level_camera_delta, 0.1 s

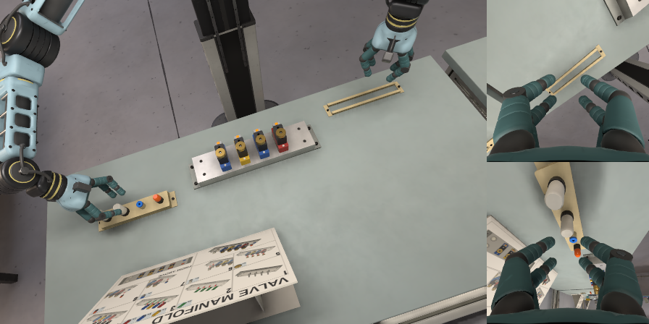R -430 660 226, 44 90 1, -2 0 100, 36, tips 18 -26 131, 19 26 131, -19 26 131, -19 -26 131. L 267 590 522, 0 100 -1, -90 1 43, 35, tips 18 26 131, 19 -26 131, -19 -26 131, -19 26 131. Base. Camera 763, -12 89 43, 99 14 0

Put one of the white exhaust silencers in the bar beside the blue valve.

R503516500500500500501t500499500i500500500m500500500r500500501 L500500500500500500501t500500500i500499500m500500500r500500500 B500500500
